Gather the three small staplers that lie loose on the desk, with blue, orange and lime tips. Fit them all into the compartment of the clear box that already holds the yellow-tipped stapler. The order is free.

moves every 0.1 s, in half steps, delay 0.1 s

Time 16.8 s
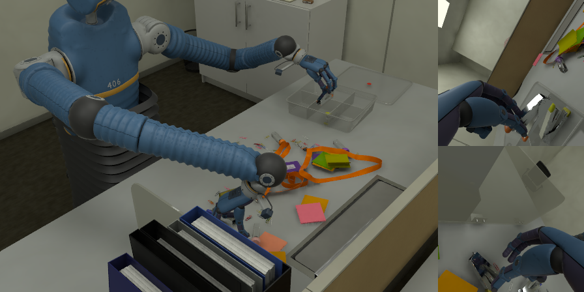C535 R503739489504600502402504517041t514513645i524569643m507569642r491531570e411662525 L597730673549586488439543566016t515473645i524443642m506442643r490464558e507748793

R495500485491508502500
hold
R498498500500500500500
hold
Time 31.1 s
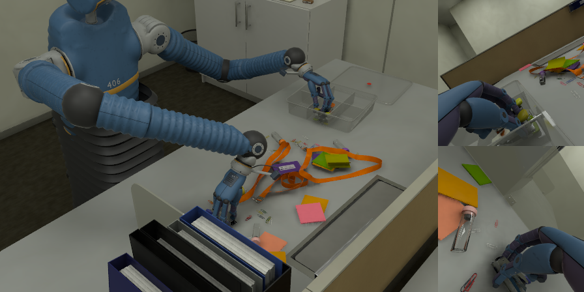C535 R499755525491600504432497426028t515519644i524560643m507564642r491531570e408653524 L590748669509588454425536555021t514477646i524439643m506442641r490464557e496761792

R498474500i499495498 L508492500515492474500t501511499i500491499m500482500r501504508
R498460502r500500496 L506496501518488469500m500484501r501504508
R500450508502496498500t501509501i499494498r500501496e500474508 L504496503518488471500t500503499m500496500r501501507
R506444520502488500500 L504498503515492474500m500503500r500500505
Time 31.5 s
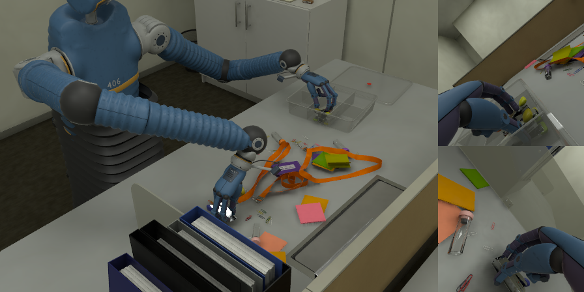C535 R499750525491600504433497426025t514523644i524561642m506564642r491532565e407650524 L593748670527590465429543555046t515487645i524430642m506424642r491469566e496761792

R520444547500474500500r500501497 L504498499507496483500m500505500
R532452575498460500500t501508500r500501497 L505498495503498494500
R542460602498446498500 L507496495r500500501
R546466619500434498500i499493498r500501497 L505494495t500501500
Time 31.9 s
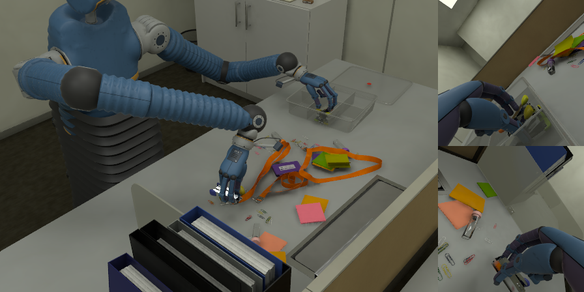C535 R504739536491600502451497413024t515523645i524561642m506564642r491533561e408642528 L595748670536589471431546556044t515488644i524429642m506429642r491468570e495763791

R546468629500428498500e538468544 L501496496
R544468629498428498500i499494498r500502498e538468546
R543472626498430498500e535476541 L496494501
R539472624500428498500e532482537 L496488501
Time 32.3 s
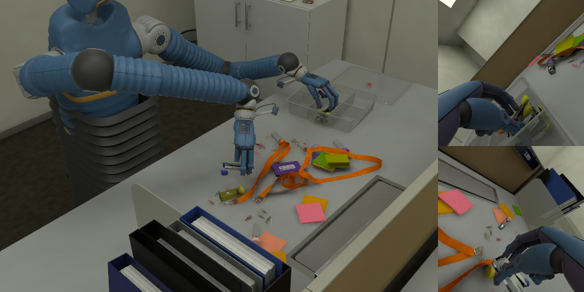C535 R513734559491600497494497400024t515523645i524561642m506563642r491534558e414635536 L596749669536589471431546556045t514489644i524429642m506429642r491468570e497762790

R535474623500428498500e527484532 L493482503
R533476623501428496500e525488529 L491472502
R530478620501428496500e523492527 L493452503
R526480619500428498500e522500523 L496436499
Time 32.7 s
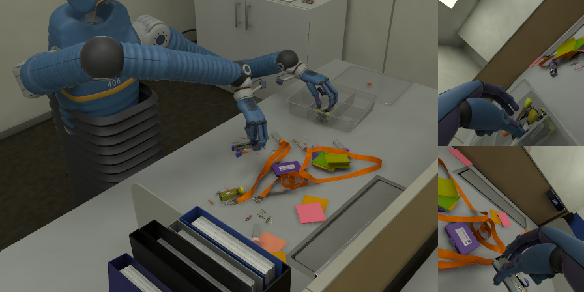C535 R522729589496600492550496414024t515523645i524561642m506563642r491535558e419630543 L595745670536589471431546556045t514489644i524429642m506429642r491468570e497761790

R524480617500430498500e523504521 L497428495501498504500
R522482616502428498500e521506518 L492432488502496511500
R519482614502428498500 L486440475505492525500
R514486609503430496500 L479454463511490539500
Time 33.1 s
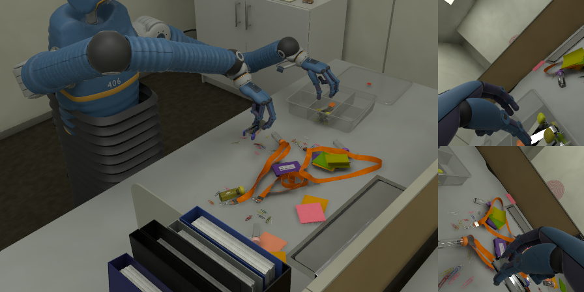C535 R528726613500600491587495450024t515523645i524561642m506563642r491535558e423628548 L594732668532591472427542554045t514489644i524429642m506429642r491468571e505754789

R511488590503442496500 L477464459512488543500e583410469
R507490571502454498500 L475474461512486543500e572424463
R505490560502460498500 L477478463510486543500e564436455
R503494547502468498500 L475482463510486545500e556460440
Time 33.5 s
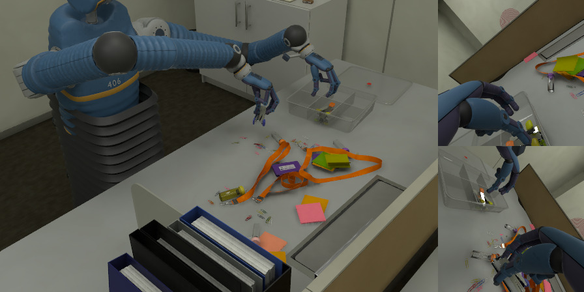C535 R530724632505600491599494489024t515523645i524561642m506563642r491535558e426629551 L588726660504598482414513549045t514489644i524429642m506429642r491468571e522737783

R501494535502476498500 L473482462511486547500e550484422
R499494526500482498500 L471484458511486549500e544504407
R499494516500488500500 L465488450514484556500e545494405
R498496508 L455492447517482562500e544472419
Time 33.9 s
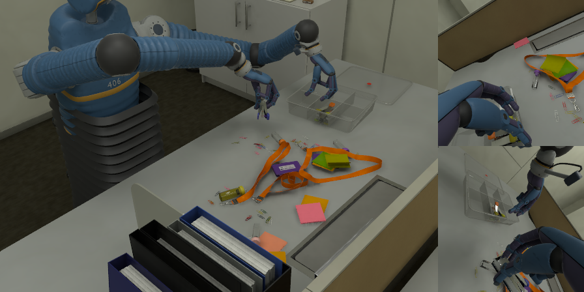C535 R531724639507599493600494506024t515523645i524561642m506563642r491535558e427631551 L581724652471595488411478539045t514489644i524429642m506429642r491468571e533732768

L451494446518480567500e541456435
L449500445515480568500e533456447
L445506447515480568500e527462456
R498496502500500498500 L443510448517478569500e521466465
